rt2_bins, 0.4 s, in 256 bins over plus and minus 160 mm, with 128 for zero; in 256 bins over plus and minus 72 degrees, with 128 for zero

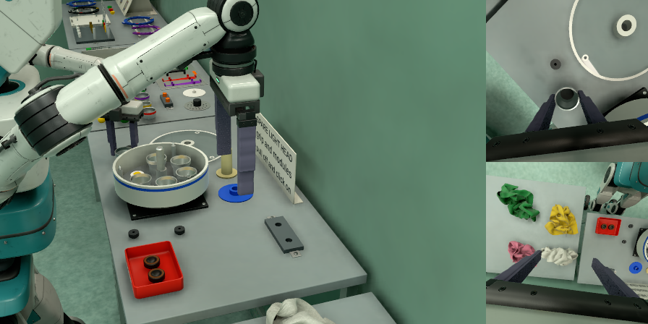R 462 -423 403, 0 0 -100, 0 100 0, 128. L 330 405 40, 0 1 -100, 89 -46 -1, 57. Camera 246 -1251 866, 24 85 -47, 96 -27 0

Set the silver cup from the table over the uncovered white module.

0 128 128 128 128 128 128 0 128 125 157 128 128 128 149
